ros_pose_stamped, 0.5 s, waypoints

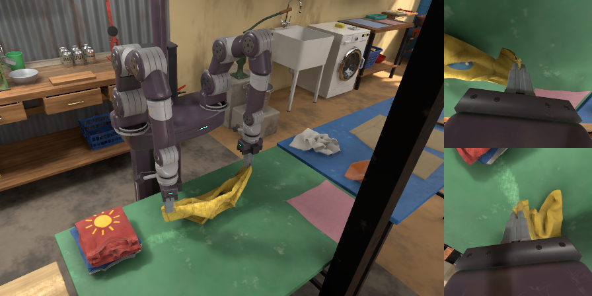R 340 -196 921, 1 0 -100, -94 34 -1, 3. L 296 203 927, 1 0 -100, 12 99 0, 3. Base. Camera 1072 -572 1709, -65 53 -55, 60 80 6
right_pose: {position: {x: 0.3398, y: -0.1959, z: 0.9214}, orientation: {x: -0.576, y: 0.817, z: -0.001, w: 0.003}}
right_gripper: {position: 0.0030}
left_pose: {position: {x: 0.2962, y: 0.2032, z: 0.9274}, orientation: {x: 0.062, y: 0.998, z: 0.002, w: 0.004}}
left_gripper: {position: 0.0031}
base: {forward: 0.0000, left: 0.0000, turn_left: 0.000}

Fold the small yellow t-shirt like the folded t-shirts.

right_pose: {position: {x: 0.3525, y: -0.2033, z: 0.9682}, orientation: {x: -0.593, y: 0.805, z: 0.000, w: 0.003}}
right_gripper: {position: 0.0000}
left_pose: {position: {x: 0.3198, y: 0.2063, z: 0.9723}, orientation: {x: 0.229, y: 0.973, z: 0.000, w: 0.004}}
left_gripper: {position: 0.0000}
